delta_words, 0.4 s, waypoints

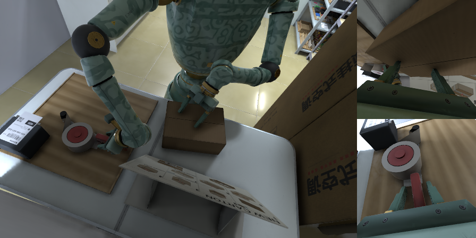R -208 686 343, -67 70 23, 32 0 95, 50. L 114 604 423, -45 79 -42, 69 0 -73, 80. Base. Camera 723, 10 82 56, 99 -12 0

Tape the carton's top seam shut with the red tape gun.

R down 5 tipaway 0 close 40 L right 1 down 7 near 1 tipaway 1 B500500500
